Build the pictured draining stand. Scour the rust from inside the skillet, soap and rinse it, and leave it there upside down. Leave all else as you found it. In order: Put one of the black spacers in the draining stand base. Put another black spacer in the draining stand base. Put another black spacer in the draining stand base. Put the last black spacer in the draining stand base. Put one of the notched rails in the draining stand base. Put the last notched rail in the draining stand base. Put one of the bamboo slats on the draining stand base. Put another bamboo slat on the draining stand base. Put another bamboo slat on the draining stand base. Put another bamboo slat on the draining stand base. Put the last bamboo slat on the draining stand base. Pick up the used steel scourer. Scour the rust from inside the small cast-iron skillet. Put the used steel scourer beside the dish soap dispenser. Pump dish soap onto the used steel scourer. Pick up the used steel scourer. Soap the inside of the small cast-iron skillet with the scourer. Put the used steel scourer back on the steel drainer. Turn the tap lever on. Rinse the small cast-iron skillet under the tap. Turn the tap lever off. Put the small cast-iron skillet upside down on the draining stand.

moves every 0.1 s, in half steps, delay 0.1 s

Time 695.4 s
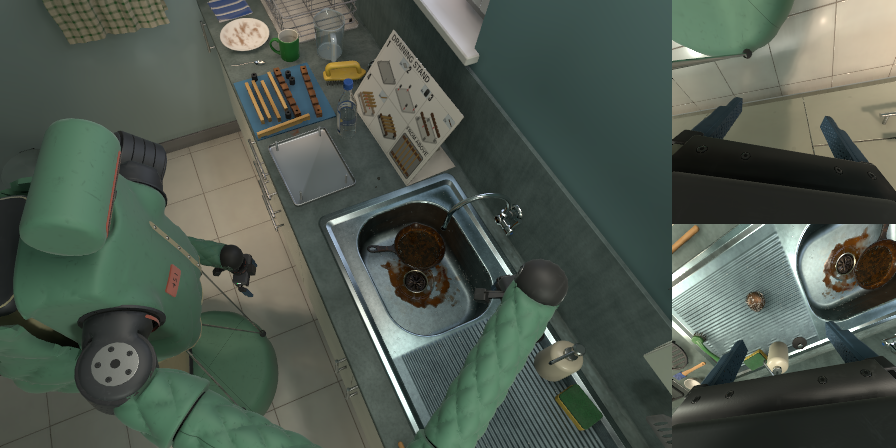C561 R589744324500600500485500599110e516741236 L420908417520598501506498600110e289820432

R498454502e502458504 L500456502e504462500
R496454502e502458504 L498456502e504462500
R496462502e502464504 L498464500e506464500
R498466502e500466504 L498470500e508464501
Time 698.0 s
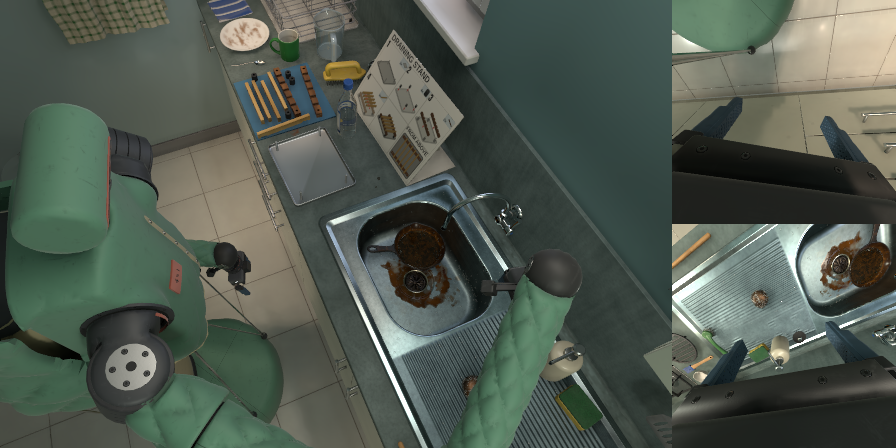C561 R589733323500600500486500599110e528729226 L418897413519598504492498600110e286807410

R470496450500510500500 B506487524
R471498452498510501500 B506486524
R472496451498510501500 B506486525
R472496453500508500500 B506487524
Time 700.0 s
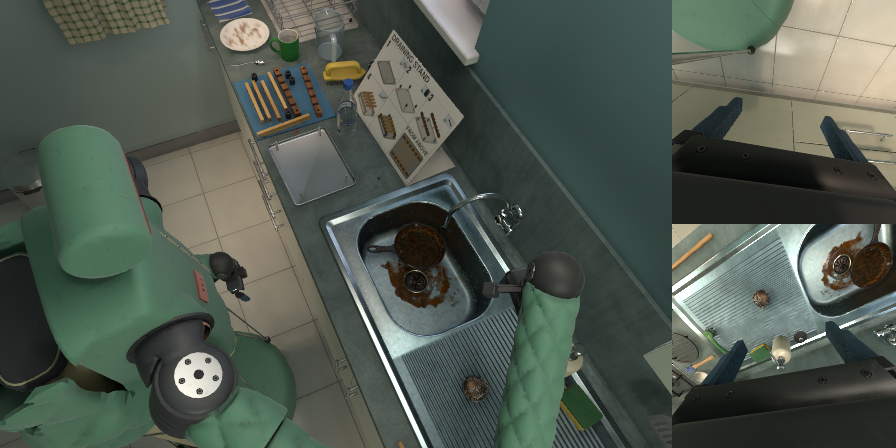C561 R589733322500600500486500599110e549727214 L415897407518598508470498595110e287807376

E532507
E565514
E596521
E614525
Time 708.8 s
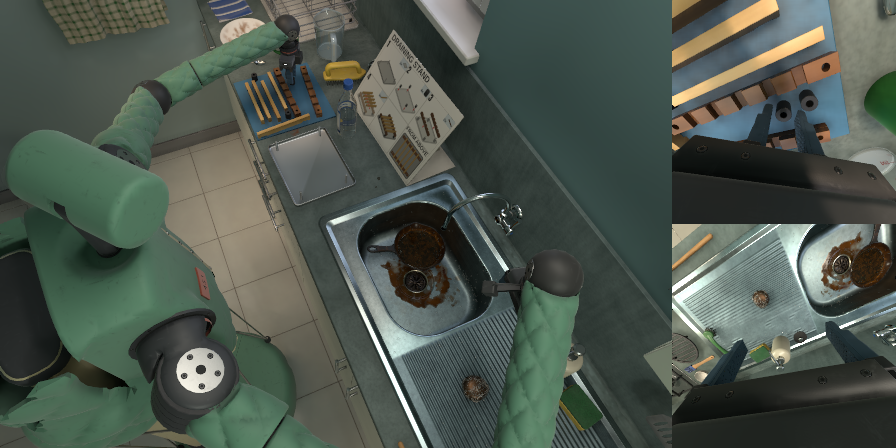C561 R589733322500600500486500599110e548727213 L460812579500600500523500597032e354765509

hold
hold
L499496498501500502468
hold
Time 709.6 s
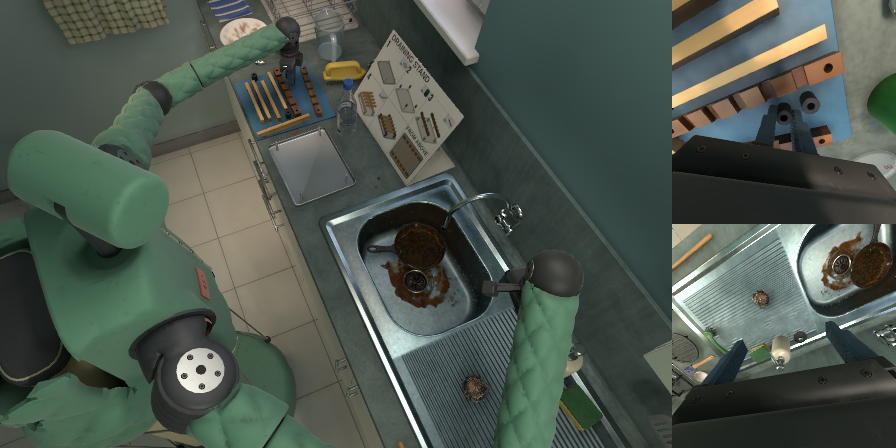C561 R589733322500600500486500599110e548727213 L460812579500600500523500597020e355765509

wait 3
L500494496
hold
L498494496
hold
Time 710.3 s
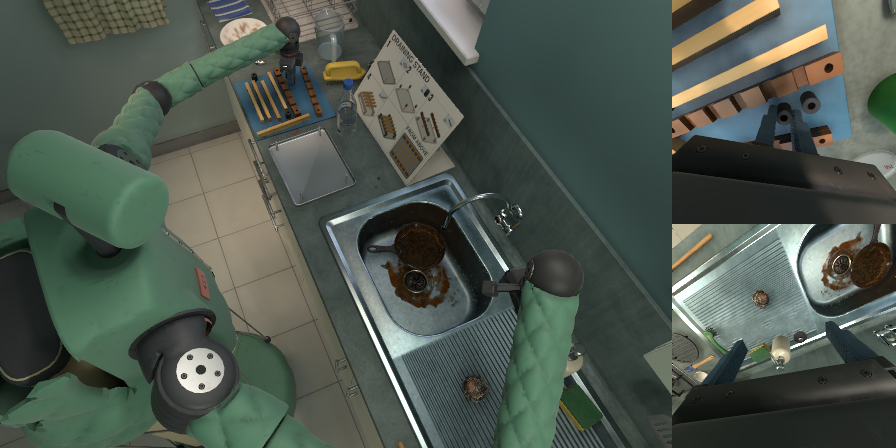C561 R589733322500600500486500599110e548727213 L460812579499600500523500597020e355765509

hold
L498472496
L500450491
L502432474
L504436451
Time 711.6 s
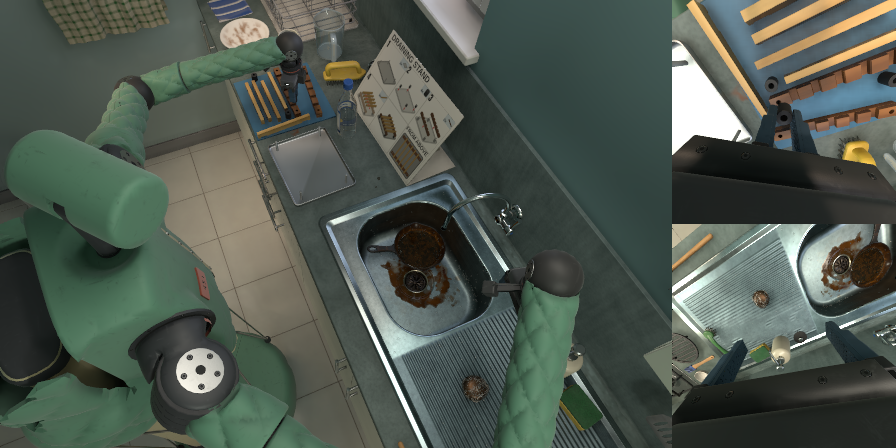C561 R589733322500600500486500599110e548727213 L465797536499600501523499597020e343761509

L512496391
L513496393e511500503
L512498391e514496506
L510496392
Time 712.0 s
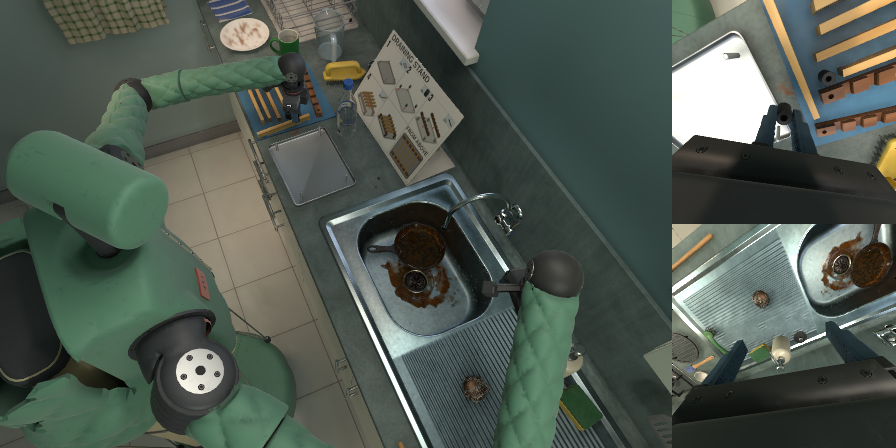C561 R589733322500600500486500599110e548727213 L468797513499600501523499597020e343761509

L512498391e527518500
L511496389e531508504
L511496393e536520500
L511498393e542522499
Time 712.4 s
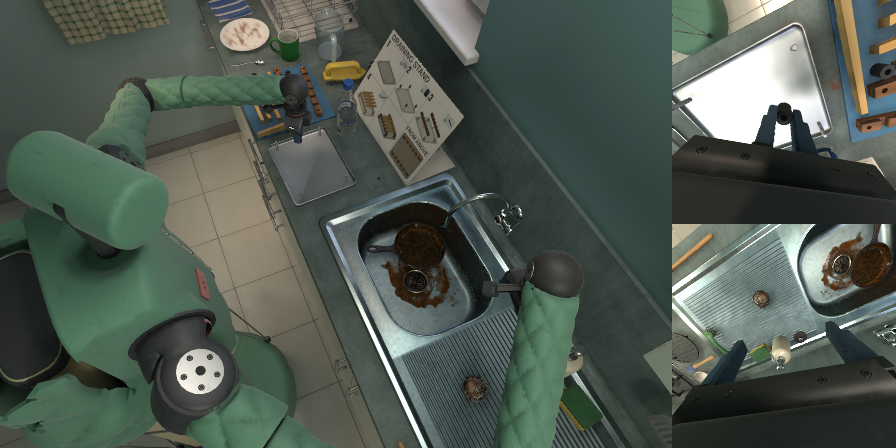C561 R589733322500600500486500599110e548727213 L470797491500600501523500597020e347763509

L512498391e548516502
L510496392e553508507
L510498392e558514504
L511498393e560516503
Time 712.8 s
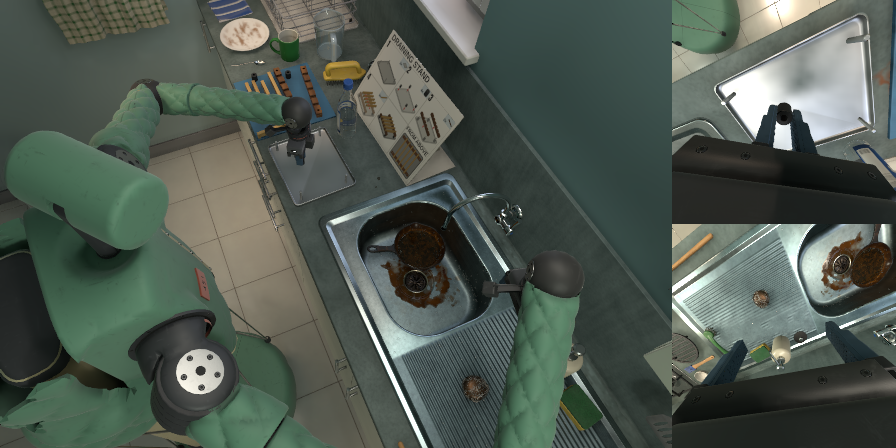C561 R589733322500600500486500599110e548727213 L473797468499600501523500597020e356764510

L511496402e563510504
L507496418
L503498453
L498500483
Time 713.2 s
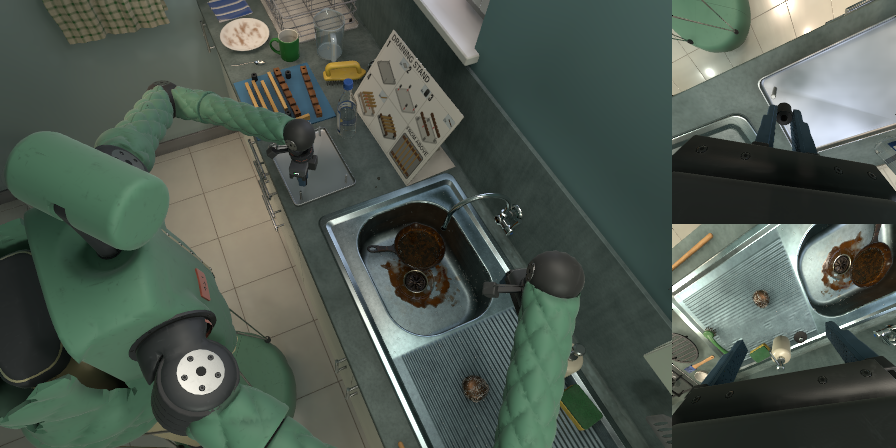C561 R589733322500600500486500599110e548727213 L475797451499600500523500597020e366767509

hold
L496498502
hold
hold
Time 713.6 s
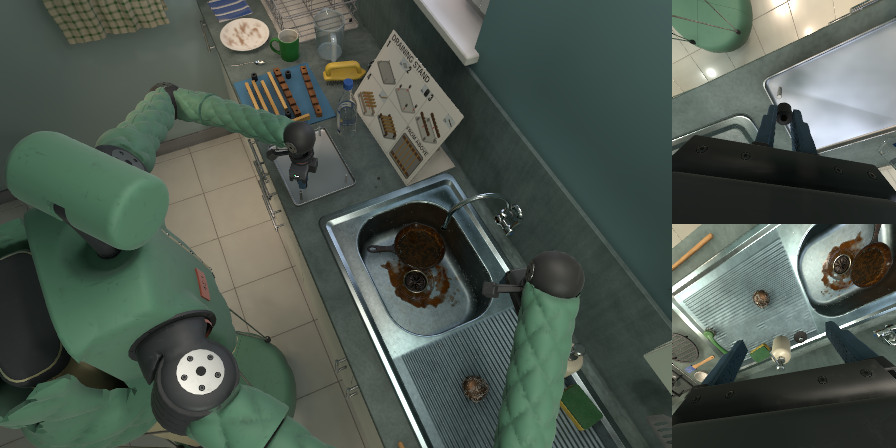C561 R589733322500600500486500599110e548727213 L475797451499600500523500597020e366767509

L498498501
L497500504
hold
hold
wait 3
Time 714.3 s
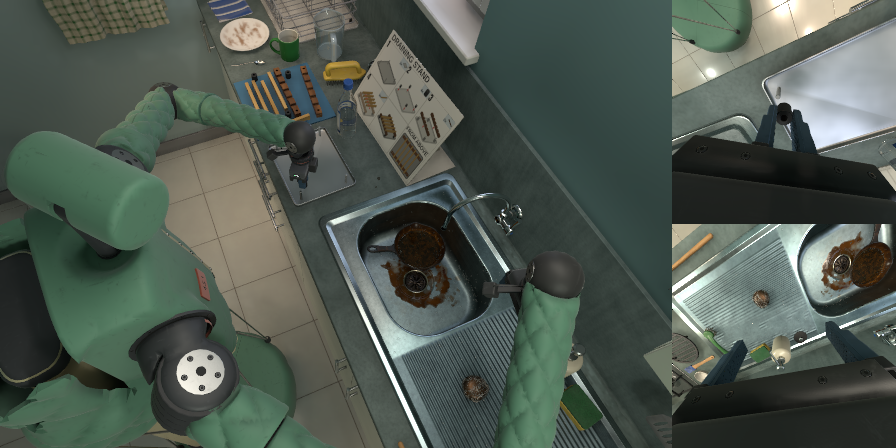C561 R589733322500600500486500599110e548727213 L475797452499600500523500597020e366767509

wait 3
L487506491
L477514482499500498500
L480516488
L488514495
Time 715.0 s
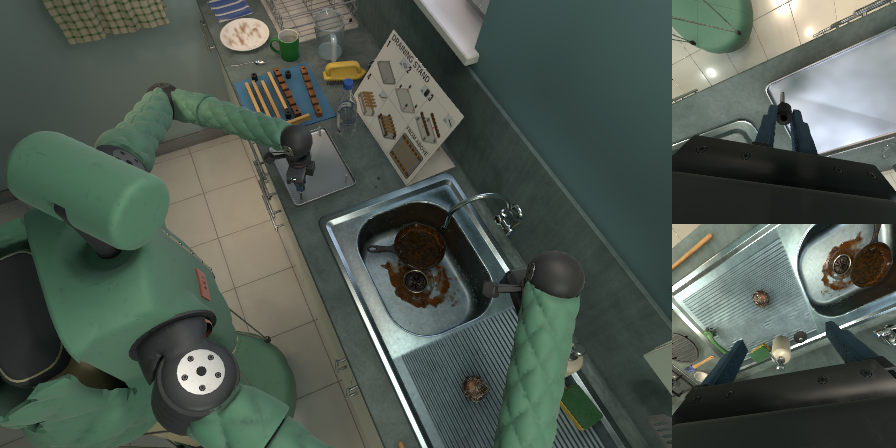C561 R589733322500600500486500599110e548727213 L472800450500600500523500597020e363768509

L496516497
L499520498
L498524501
L498532501
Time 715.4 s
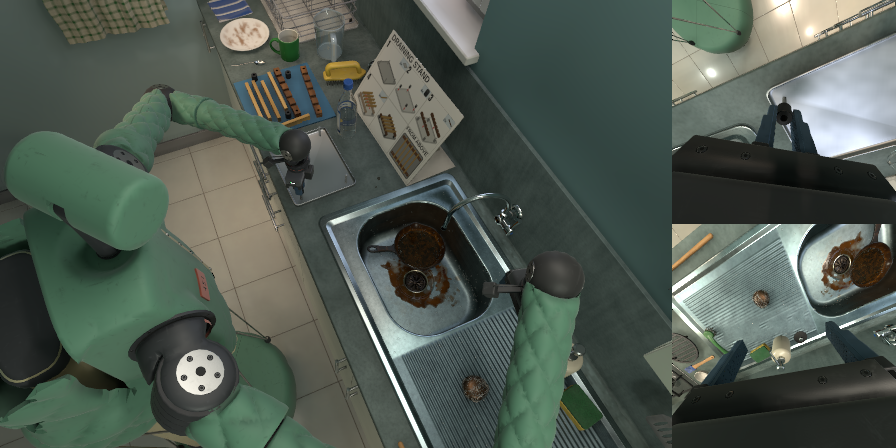C561 R589733322500600500486500599110e548727213 L472805449500600500523500597020e362769508

L497534499
L497536499
L497530499
L498520501
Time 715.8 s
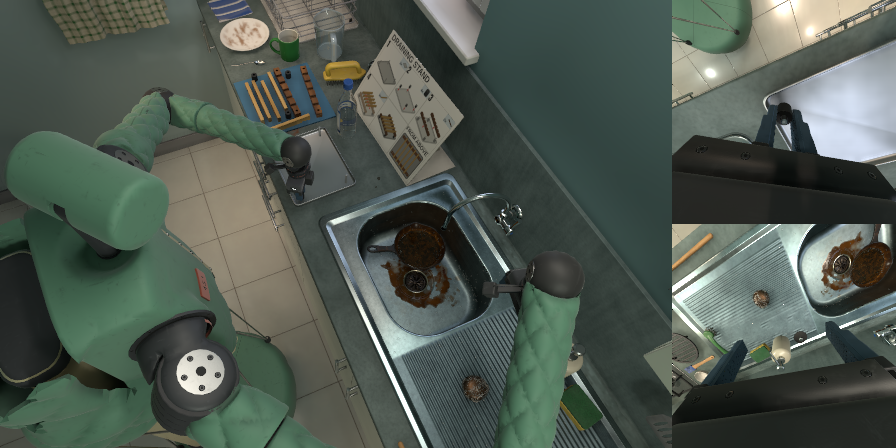C561 R589733322500600500486500599110e548727213 L472812449500600500523500597020e360771507

L498508501
hold
hold
L497498499500500500520
hold
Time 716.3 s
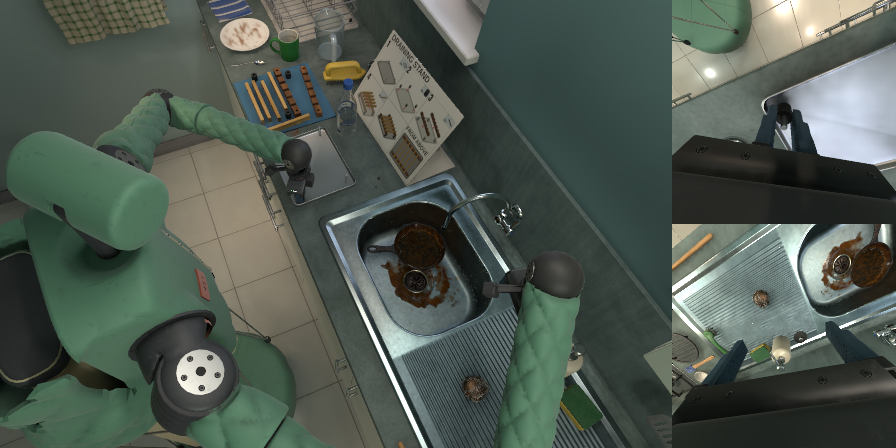C561 R589733322500600500486500599110e548727213 L472813449500600500523500597020e360771507

hold
hold
L497484499
L497460499
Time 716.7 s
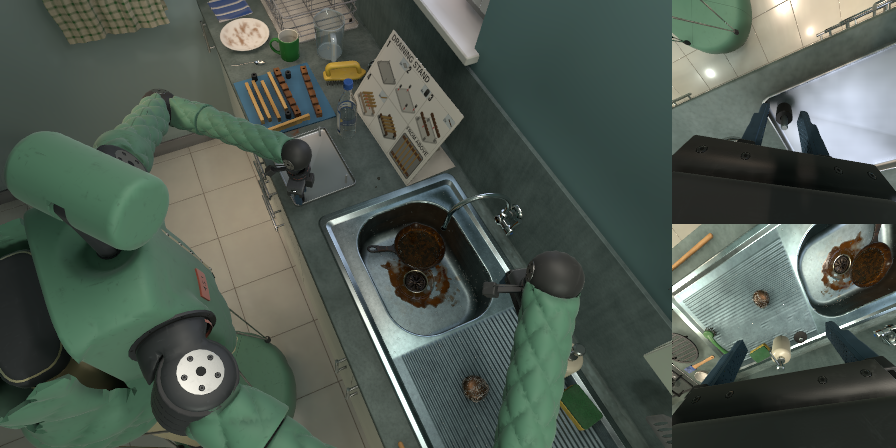C561 R589733322500600500486500599110e548727213 L472812449500600500523500597040e360771507

L498438501
L499428503
L497432515500498500500
L493444539
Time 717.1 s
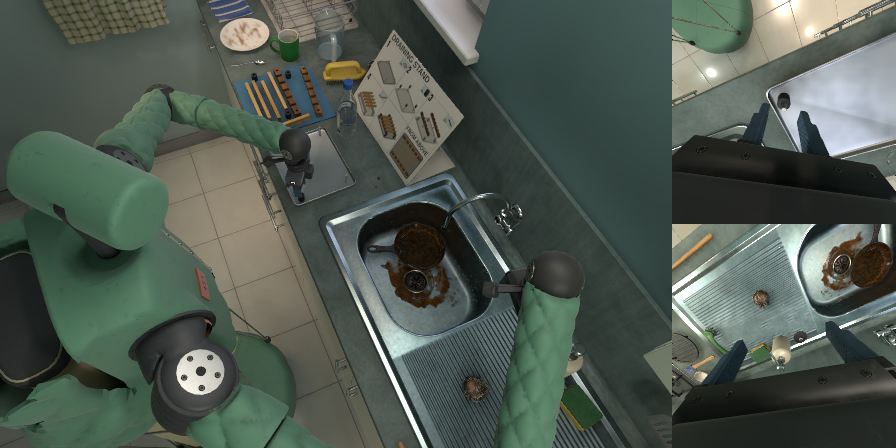C561 R589733322500600500486500599110e548727213 L472799450500600500523500597040e362767509

L489466571500498500500
L486488592500496500500
L486500604500496500500
L486504608500496500500
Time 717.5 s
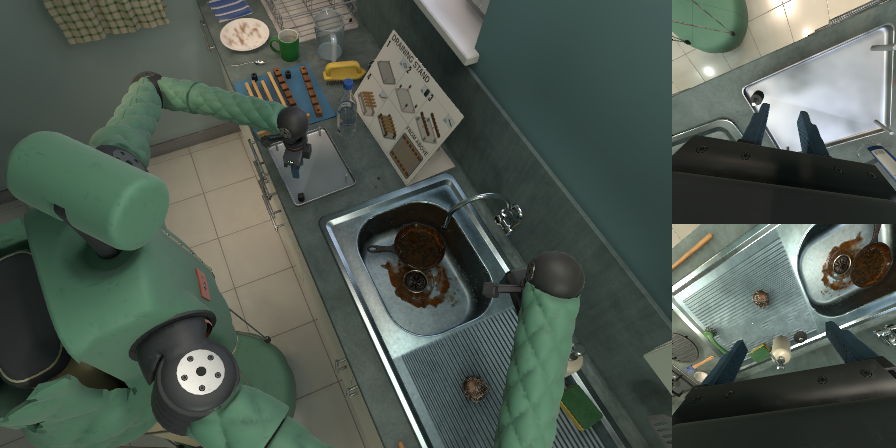C561 R589733322500600500486500599110e548727213 L470795468500600500520500598040e352756513

L485504607500496500497
L487502606502496499500
L487502606502496499500
L486502604502496499500
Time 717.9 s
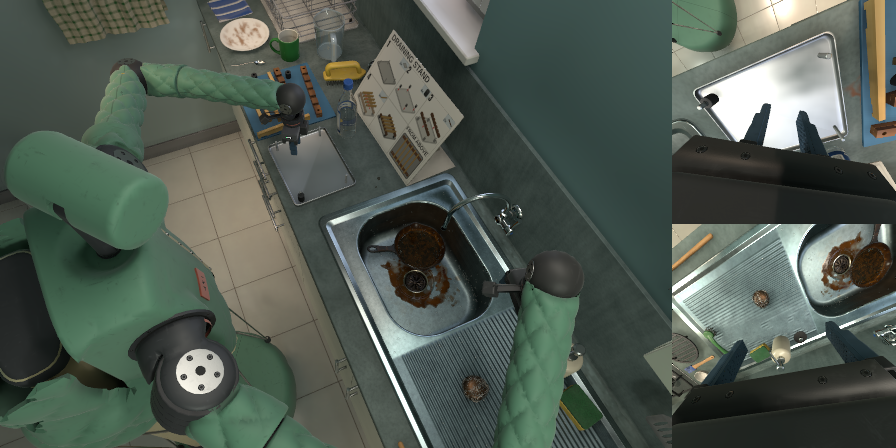C561 R589733322500600500486500599110e548727213 L467796491500600500518500598037e343746514

L485502607500496500500
L486502604500496500500
L487502606502496499500
L487502603502496499500
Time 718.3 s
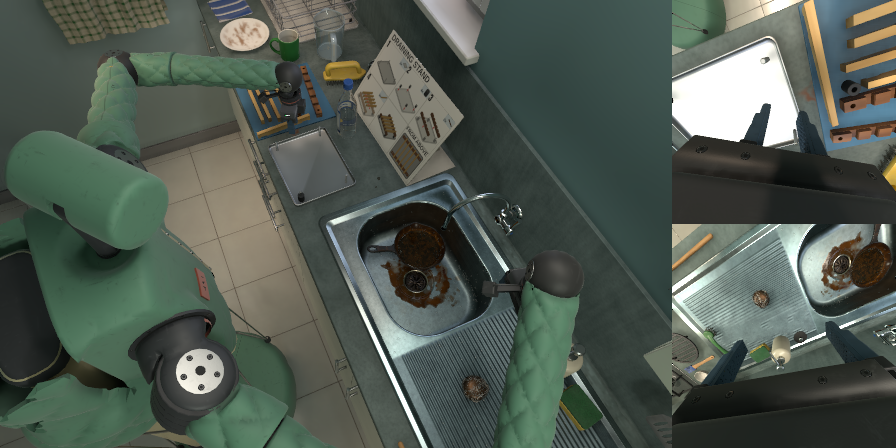C561 R589733322500600500486500599110e548727213 L464797514500600499515501599037e338740515

L487502603502496499497
L487502603502496499497
L487500603502496499500
L487500603502496499500
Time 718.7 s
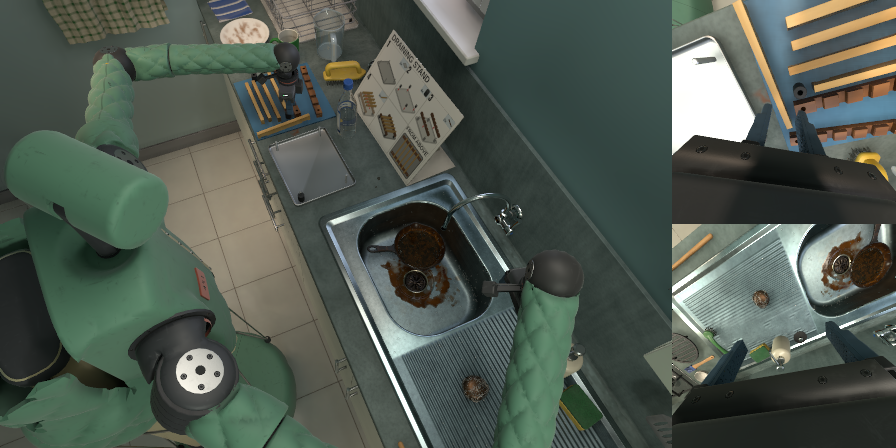C561 R589733322500600500486500599110e548727213 L462798536500600500512500599034e337738515

L487502601500496500500
L486502604500496500500
L487502603503496501500
L488502600503496501500
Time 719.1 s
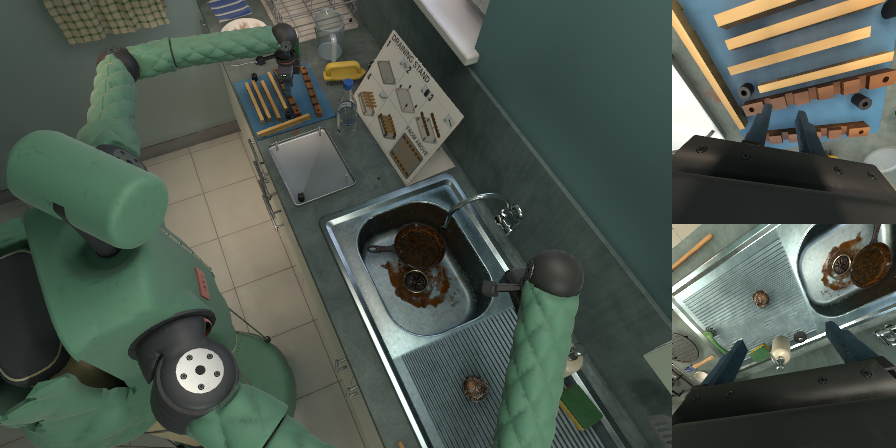C561 R589733322500600500486500599110e548727213 L459800559500600499509501600034e340739516

L487502603502496499500
L487500603502496499500
L487498594
L490500577503498501500
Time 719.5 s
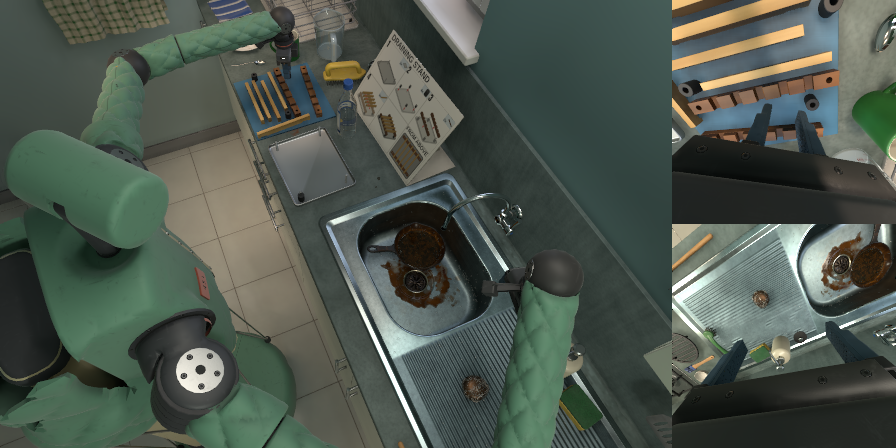C561 R589733322500600500486500599110e548727213 L457801580501600499507501600034e347742516

L494498550503498501500
L498496519
hold
hold
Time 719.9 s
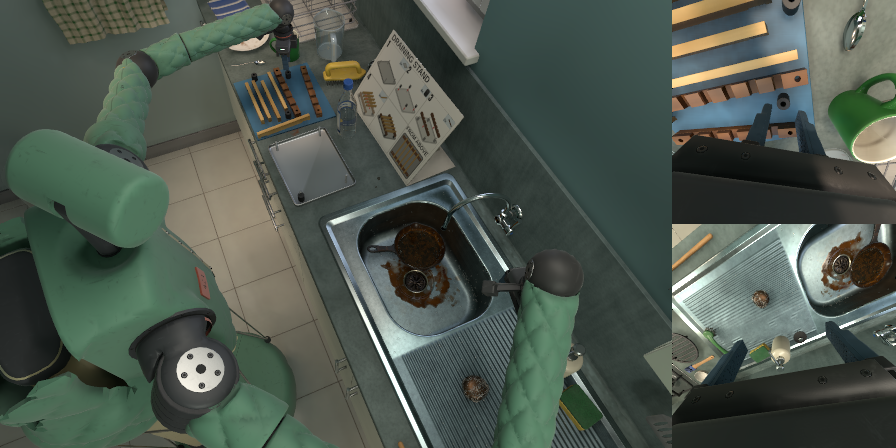C561 R589733322500600500486500599110e548727213 L456801587500600500506500600034e350744517

hold
hold
L499496498
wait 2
L499492494
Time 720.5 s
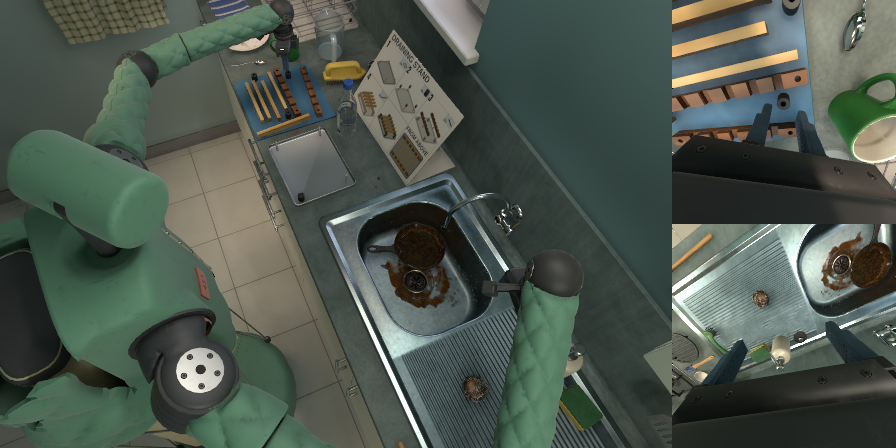C561 R589733322500600500486500599110e548727213 L456801587500600500506500600034e350744517

Le514502502
hold
hold
hold
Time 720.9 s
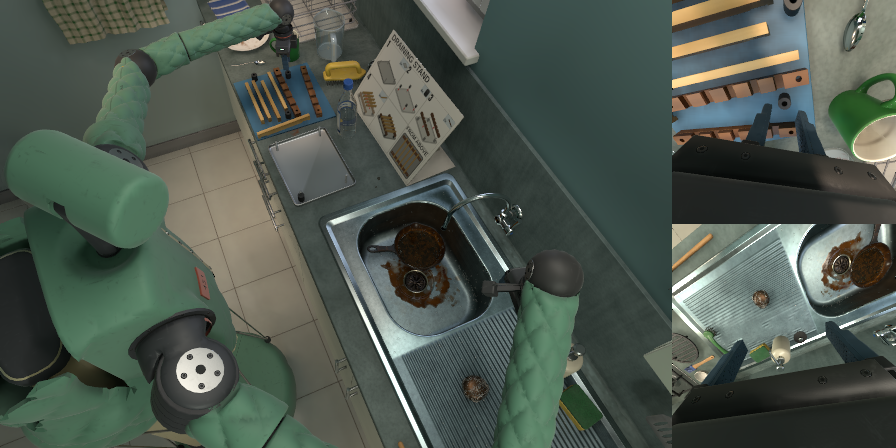C561 R589733322500600500486500599110e548727213 L456801587500600500506500600034e349743517

L499516498
L499534498
L499538498
L498530496
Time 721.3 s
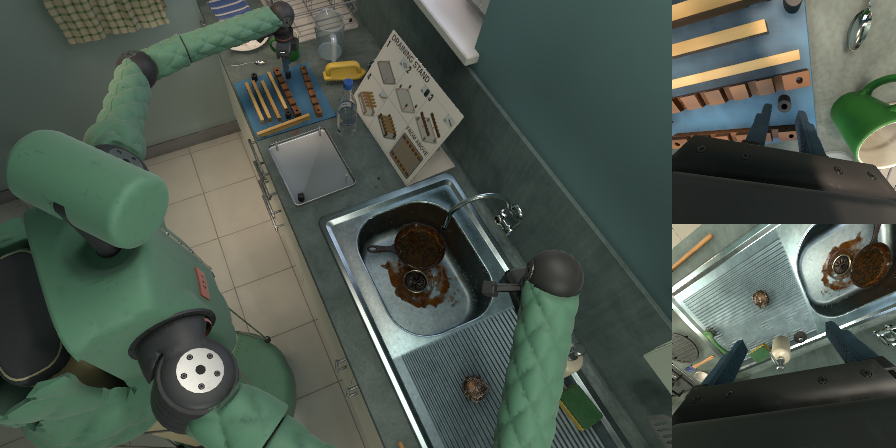C561 R589733322500600500486500599110e548727213 L456806587500600500506500600034e350745516

L498528496
L498522496
L498510496
hold
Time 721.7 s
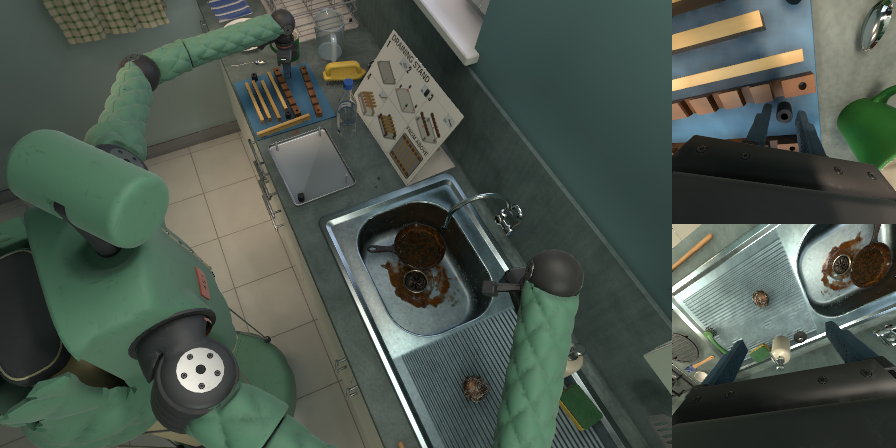C561 R589733322500600500486500599110e548727213 L456812587500600500506500600034e351747516

L499496498
L499496498500498500466
hold
hold
hold
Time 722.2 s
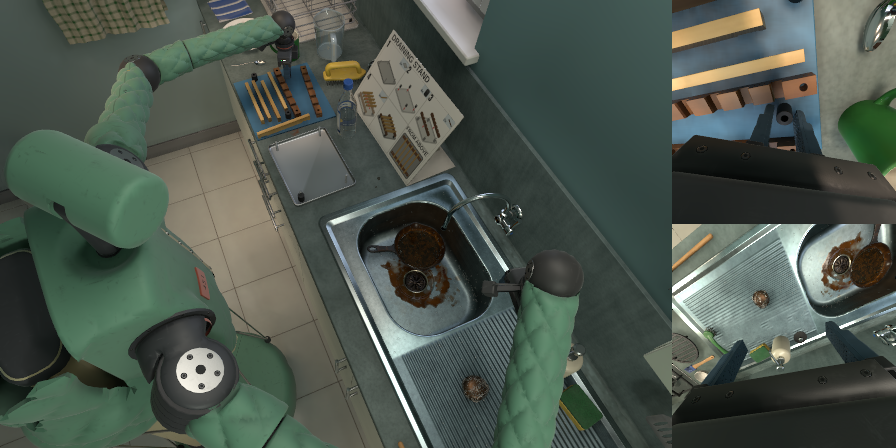C561 R589733322500600500486500599110e548727213 L456812587500600500505500600020e351747516

hold
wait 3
L498472496
L501448493
L509432473
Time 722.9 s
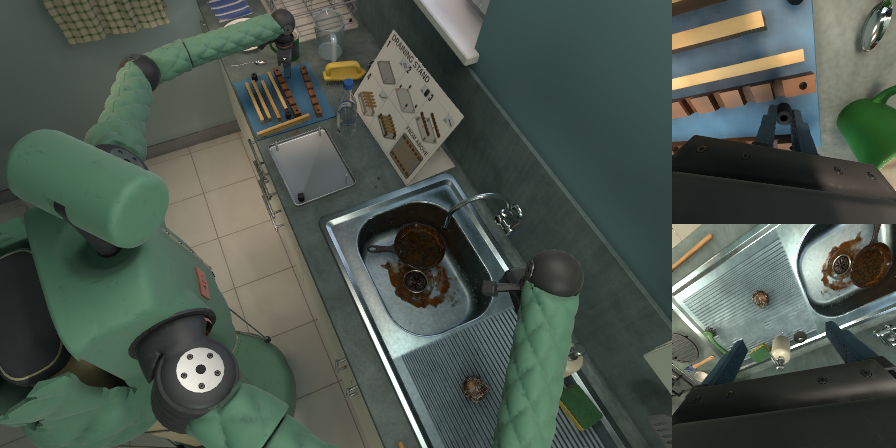C561 R589733323500600500486500599110e548727213 L456807587500600500505500600020e350745516

L520432447
L526452419
L530478401
L530492392
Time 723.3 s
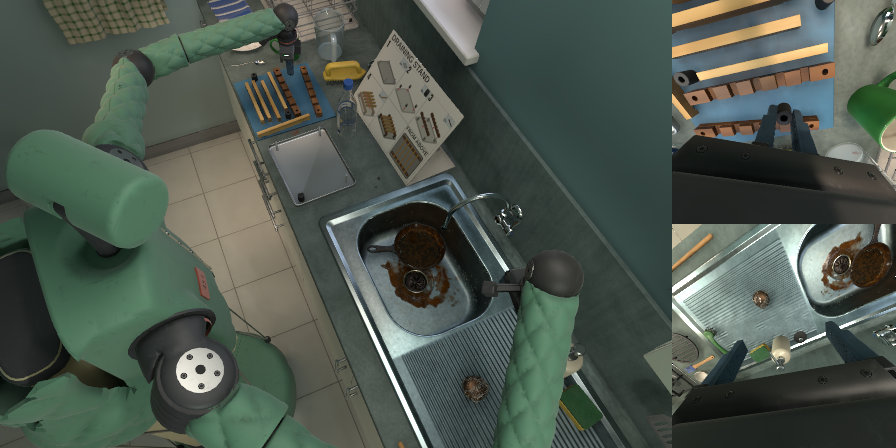C561 R589733322500600500486500599110e548727213 L462798572500600501505499600020e347743516

L530496392e506508499
L531498394
L534496391
L533496389
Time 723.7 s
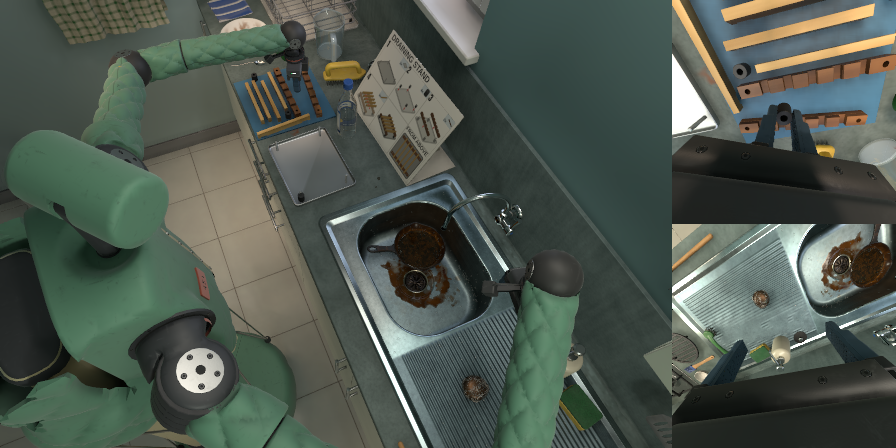C561 R589733322500600500486500599110e548727213 L469798549500600501505499600020e346743516

L532496392
L534496391
L534496391
L537498391
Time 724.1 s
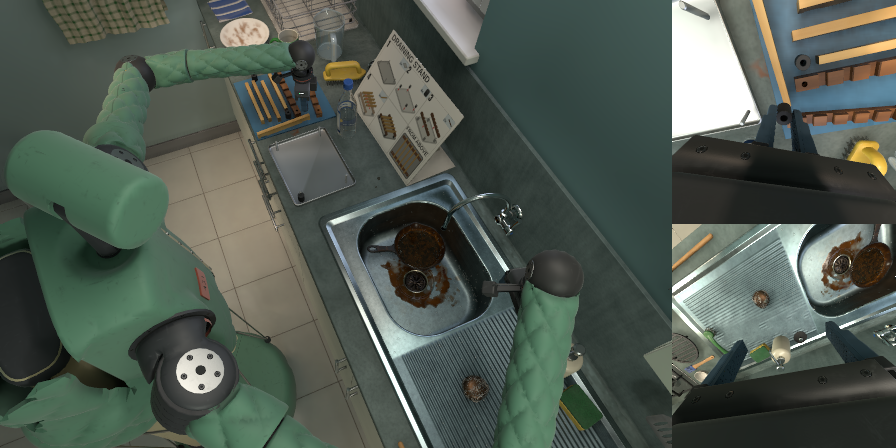C561 R589733322500600500486500599110e548727213 L476798527500600500505500600020e350748515

L539498395
L543498395
L545496399
L548496401
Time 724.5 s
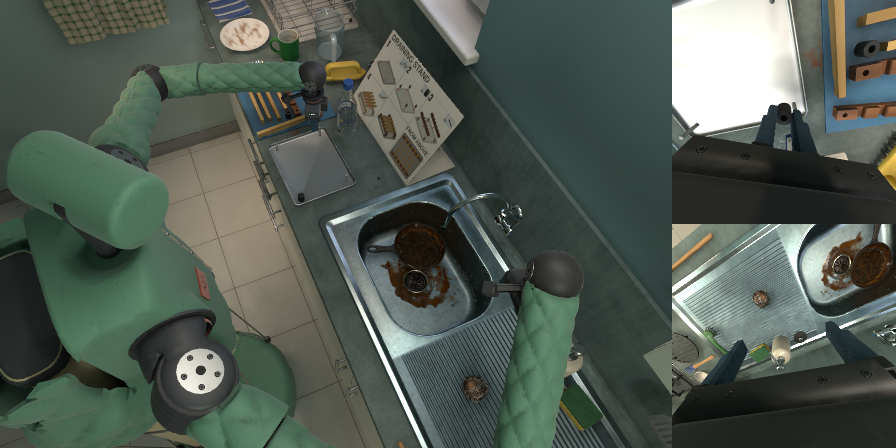C561 R589733322500600500486500599110e548727213 L485798505500600500505500600020e360757514

L551498402
L556496404
L558496407
L562498410e596524487
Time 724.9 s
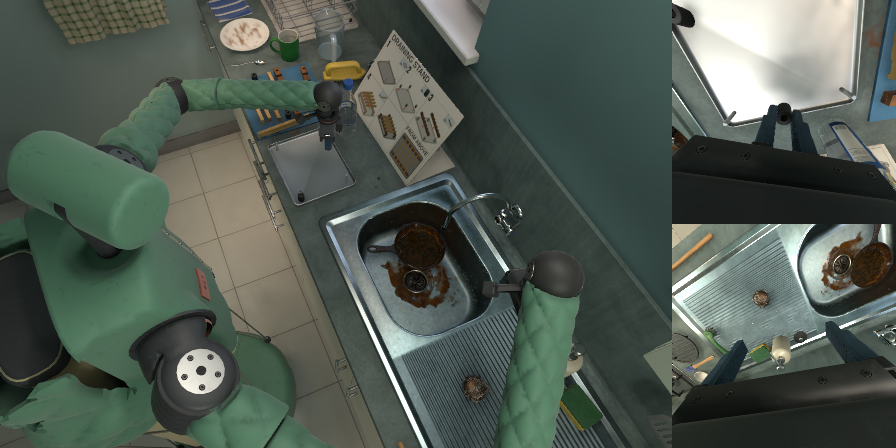C561 R589733322500600500486500599110e548727213 L497797485500600500505500600020e376766510

L565498413499502498500e597506491
L558496428e588508487
L545496443e572504488
L524496468e545498495
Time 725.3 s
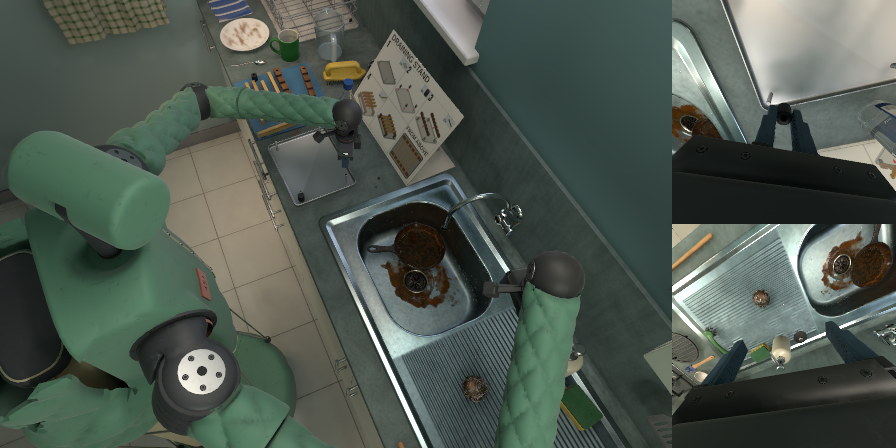C561 R589733322500600500486500599110e548727213 L510798469500600500506500600020e392767509

Le521498498
L496498502
hold
hold
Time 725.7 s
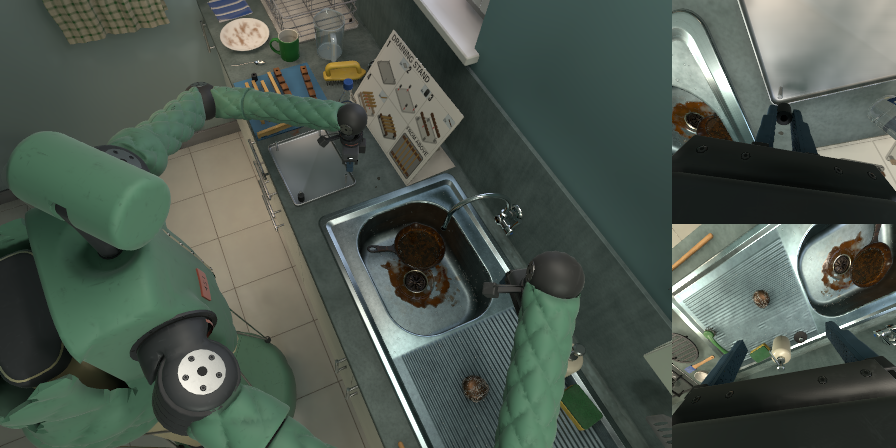C561 R589733322500600500486500599110e548727213 L511797468500600500506500600020e394767509

hold
L498500501
hold
L496500502
hold
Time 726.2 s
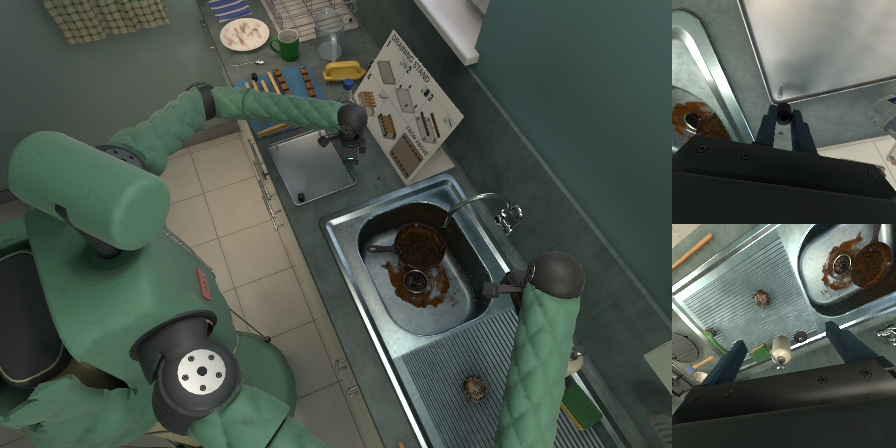C561 R589733322500600500486500599110e548727213 L511798468500600500506500600020e394767509

hold
hold
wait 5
L487504493
L479512486
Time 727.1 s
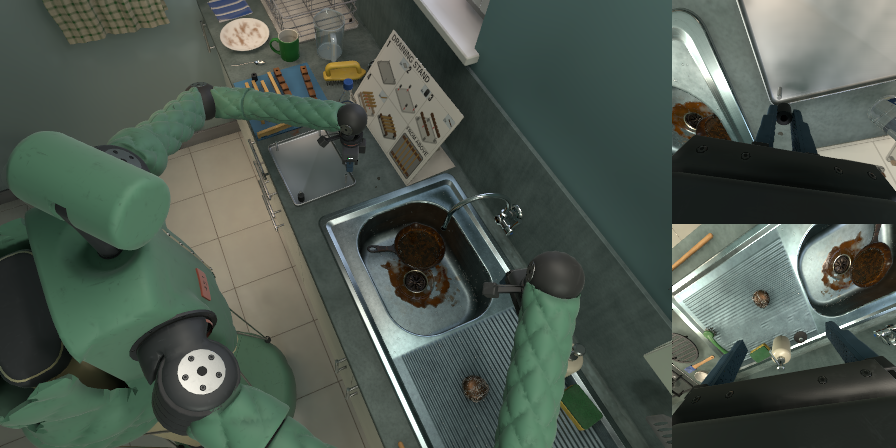C561 R589733322500600500486500599110e548727213 L511798468500600500506500600020e393767509

L482516487500498500500
L490514494
L496516500
L496520502
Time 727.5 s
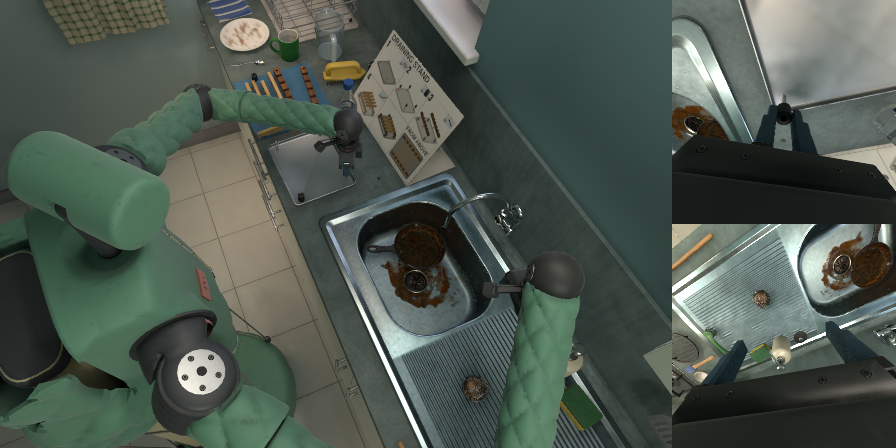C561 R589733322500600500486500599110e548727213 L508801465500600500505500600020e391768508

L498526501
L497532499
L497534499
L496532500
